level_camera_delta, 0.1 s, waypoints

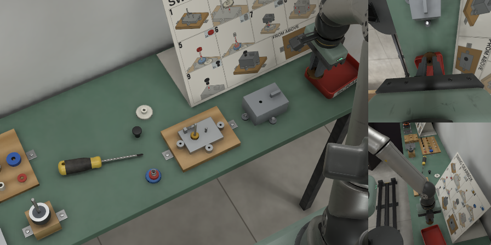R 344 1246 885, 0 100 0, -48 0 88, 14. Camera 1331, 1 86 50, 100 -1 0

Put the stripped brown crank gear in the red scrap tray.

R550530520500500500495
